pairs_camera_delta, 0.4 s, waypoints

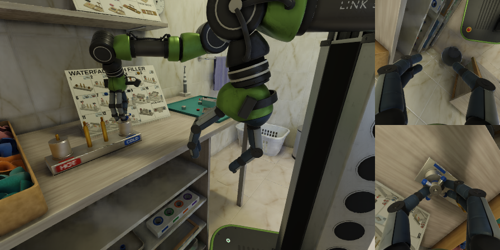R -243 -38 670, 5 97 25, 1 25 -97, 30, tips 0 -24 145, 12 20 146, -12 26 146. L 54 60 341, -34 84 42, 91 40 -6, 60, tips 0 39 145, 12 -38 146, -12 -38 146. Base. Camera 314, -2 -93 -36

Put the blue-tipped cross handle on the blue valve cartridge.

R: position x=-1 y=+0 z=+1 rotation rx=+0.3 ry=-0.1 rz=+0.0 grip=+17 thumb thumb_x=+0 thumb_y=-8 thumb_z=+0 index index_x=+0 index_y=+11 index_z=+0 middle middle_x=+0 middle_y=+8 middle_z=+0 | L: position x=+0 y=+0 z=+1 rotation rx=-0.1 ry=+0.0 rz=+0.0 grip=+1 thumb thumb_x=+0 thumb_y=+0 thumb_z=+0 index index_x=+0 index_y=-1 index_z=+0 middle middle_x=+0 middle_y=-1 middle_z=+0 | base forward=+0 left=+0 turn_left=+0.0
